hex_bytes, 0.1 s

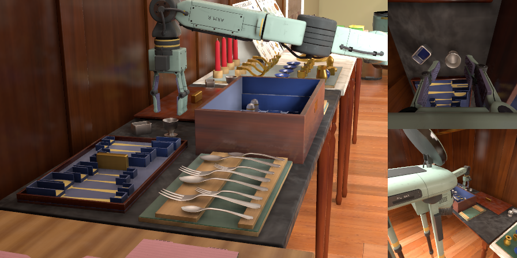R -71 335 1369, 0 100 0, 95 0 -32, 55. Base. Camera 1197, -1 28 96, 100 2 0

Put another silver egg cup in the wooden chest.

80080C8848008008008AA800800800
